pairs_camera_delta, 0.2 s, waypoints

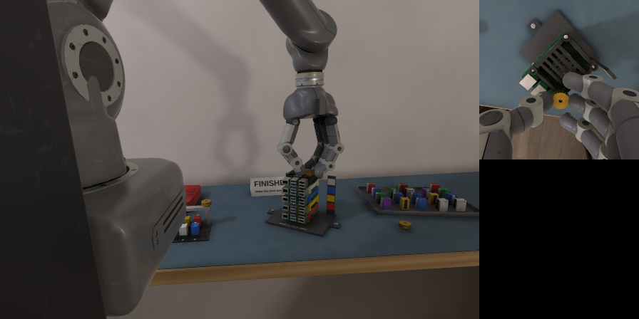R 157 15 610, 4 97 22, 99 -7 14, 18, tips 0 -19 175, 30 13 176, 0 22 178, -30 13 176. Base. Camera 310, -4 -97 -23

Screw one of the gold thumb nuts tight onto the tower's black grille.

position x=+1 y=-1 z=+1 rotation rx=+1.2 ry=+27.6 rz=+6.1 grip=-15 thumb thumb_x=+0 thumb_y=+13 thumb_z=-5 index index_x=+0 index_y=-2 index_z=+0 middle middle_x=+0 middle_y=-11 middle_z=-3 ring ring_x=+0 ring_y=-2 ring_z=+0 | base forward=+0 left=+0 turn_left=+0.0
